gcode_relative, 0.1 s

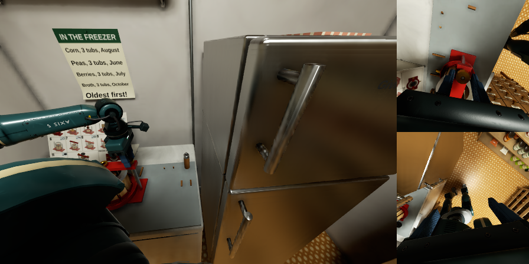R 282 -176 516, 0 1 -100, -9 -100 0, 110. L 256 475 214, 0 1 -100, -74 -67 -1, 36. Base. Head 34 34. Camera 103 50 586, 69 47 -55, 56 -83 0

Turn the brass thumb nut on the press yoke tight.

T2 G91 G1 X0.0 Y0.0 Z0.0 A0.1 B0.1 C4.4 S36.4
